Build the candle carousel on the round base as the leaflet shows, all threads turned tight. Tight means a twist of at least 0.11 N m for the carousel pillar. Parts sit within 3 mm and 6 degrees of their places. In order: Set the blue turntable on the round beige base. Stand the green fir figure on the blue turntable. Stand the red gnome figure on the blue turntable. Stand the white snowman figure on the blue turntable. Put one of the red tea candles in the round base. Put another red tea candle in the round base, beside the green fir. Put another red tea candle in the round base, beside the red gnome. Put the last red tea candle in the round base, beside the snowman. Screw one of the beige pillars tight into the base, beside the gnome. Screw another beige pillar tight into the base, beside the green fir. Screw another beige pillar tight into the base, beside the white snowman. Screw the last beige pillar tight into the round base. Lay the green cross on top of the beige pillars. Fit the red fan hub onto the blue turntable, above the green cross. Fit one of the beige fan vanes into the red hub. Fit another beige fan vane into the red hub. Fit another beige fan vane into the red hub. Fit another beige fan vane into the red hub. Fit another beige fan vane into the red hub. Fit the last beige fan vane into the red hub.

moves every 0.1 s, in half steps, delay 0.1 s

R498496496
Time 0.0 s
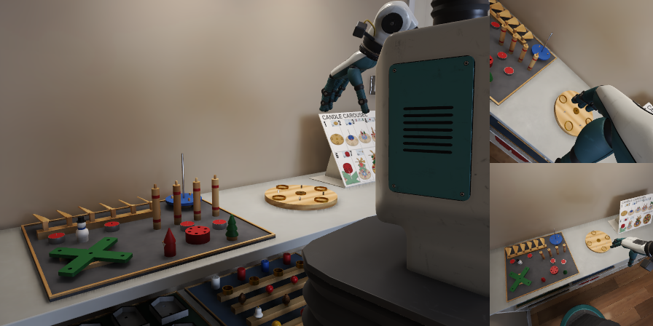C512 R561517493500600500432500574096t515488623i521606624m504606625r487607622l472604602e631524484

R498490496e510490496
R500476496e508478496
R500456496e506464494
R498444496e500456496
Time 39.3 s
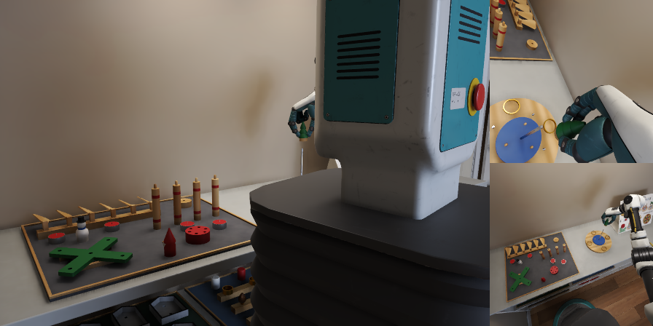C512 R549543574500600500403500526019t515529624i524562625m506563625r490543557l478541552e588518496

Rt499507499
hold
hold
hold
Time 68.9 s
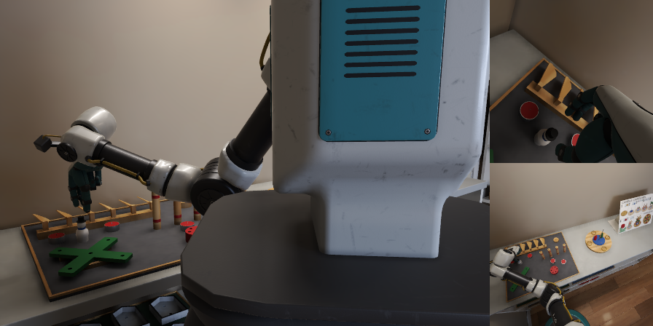C512 R401575478501600501441499581044t515517624i524576626m506577625r490540566l479539560e488552431

R500496498
hold
hold
R500522496
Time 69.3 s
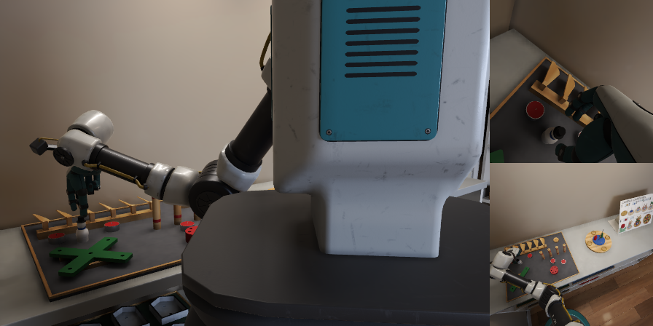C512 R401576476500600500443500582044t515517624i524576626m506577625r490540566l479539560e487552430

R500550496
R502566496
R502558498t500502500i500498500m500499500
R502536498t500506499i500496499m500497499r500500499l500500499
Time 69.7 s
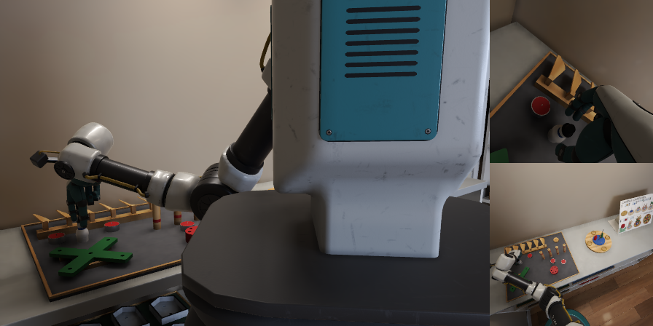C512 R400584476500600500443500582044t515517624i524576626m506577625r490540566l479539560e488554428

R502516498t500501500i500499500m500499500r501500500l500499500
R502502498t500505500i500497500m500498500r500500499l500500499
Rt500499500i500501500r500500501l500500501
Rm500499500
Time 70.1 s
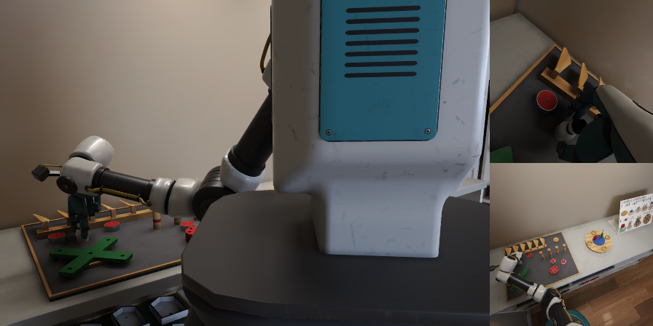C512 R400590476500600500443500582038t515521624i524574626m506575625r491540566l479539559e489554427

Rt500504500i500495500m500495500
Rt500504500i500495500
Ri500495500m500495500
Rt500504500i500495500m500495500
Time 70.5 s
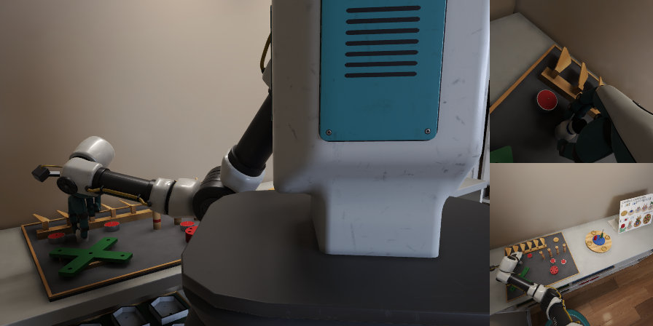C512 R400590476500600500443500582030t515524624i524569625m506570625r490540566l479539560e489554427

Ri500495500m500495500
Rt500504500i500495500m500495500
Rt499500500i500499500m500499500
Rt500504499i499498499m500499499r500500499l500500499
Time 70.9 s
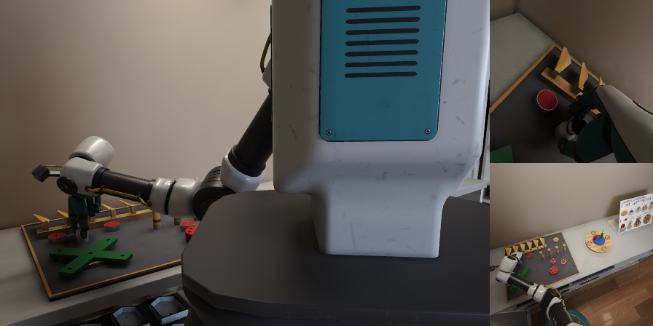C512 R400590476500600500443500582024t515526625i524565626m506565626r490540567l479539560e489554427

Rt500509498i499497499m500497498r500500497l501500497
Rt501511497i499496498m500496498
Ri500495499m500495499r500500497l501501497
Rr500500497l501500497
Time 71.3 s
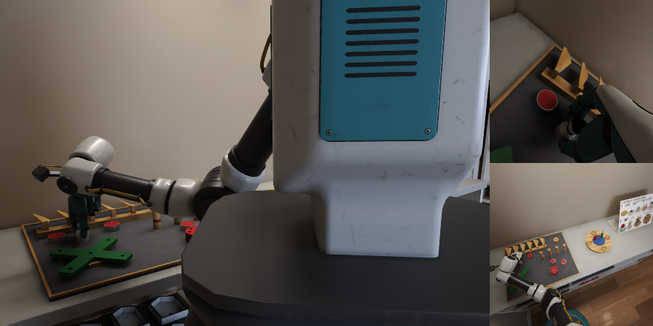C512 R400590476500600500443500582022t515528624i524564625m506565625r490540564l479539557e489554427

Rt501509498i499495499r500500497
Rm500494498r500500497l500500498
hold
Rr500500497l500500498
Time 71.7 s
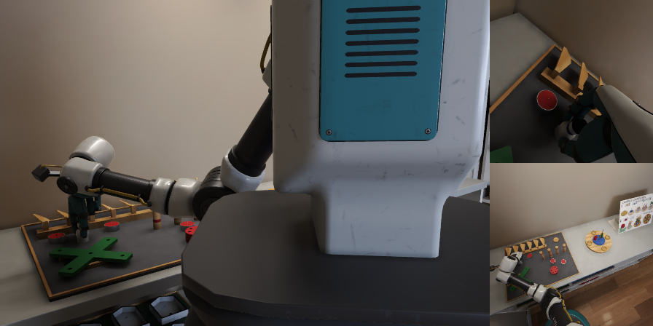C512 R400590476500600500443500582022t515528624i524564625m507565625r490540560l479539554e489554427

R504484504
R511460511500506500500m499495498r500501498l500501498
R523436529500514500500
R537422550500522500500
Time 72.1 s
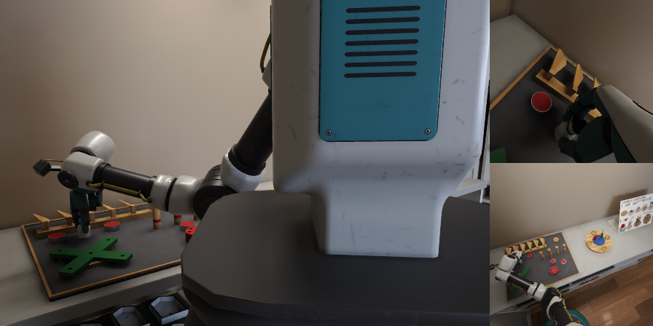C512 R402585478500600500445500584022t515527624i523564625m506565625r491540558l479540552e489554428

R547420568500530500500r499501499l500501499
R552422574500532500500
R554424575500534500500
R552424574500534500500r500501499
